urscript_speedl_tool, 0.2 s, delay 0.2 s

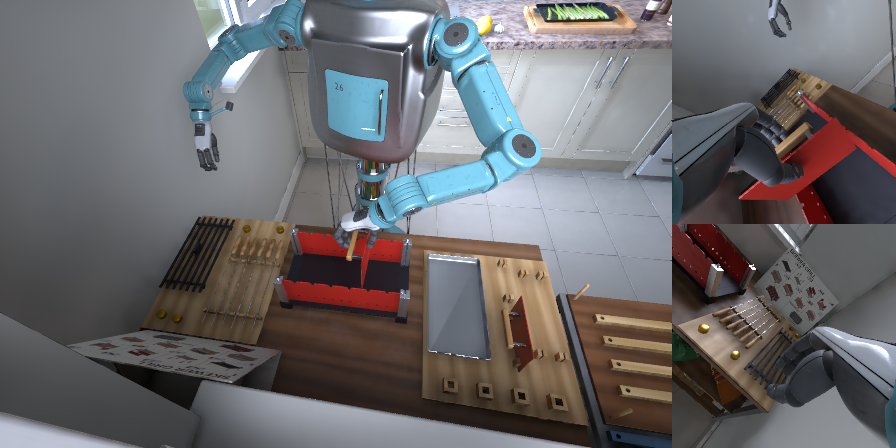R -459 684 872, 0 100 0, -8 0 -100, 26, tips 15 26 124, 22 68 126, 4 67 126. L 6 671 503, 1 100 0, 97 -1 -24, 39, tips 15 -19 124, 21 -73 125, 3 -74 125. Base. Camera 921, -6 76 64, 100 8 0

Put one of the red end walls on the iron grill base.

speedl(in_tool([0.000, 0.000, 0.000, 0.00, 0.00, 0.00]), a=5) # right
rq_move(185) # right
set_thumb([0.000, 0.000, 0.000]) # right
set_index([0.000, 0.000, 0.000]) # right
set_middle([0.000, 0.000, 0.000]) # right
speedl(in_tool([-0.005, -0.244, 0.001, 0.01, -0.03, -0.07]), a=5) # left
rq_move(191) # left
set_thumb([0.000, 0.000, 0.000]) # left
set_index([0.000, 0.000, 0.000]) # left
set_middle([0.000, 0.000, 0.000]) # left
set_base([0.000, 0.000, 0.00])
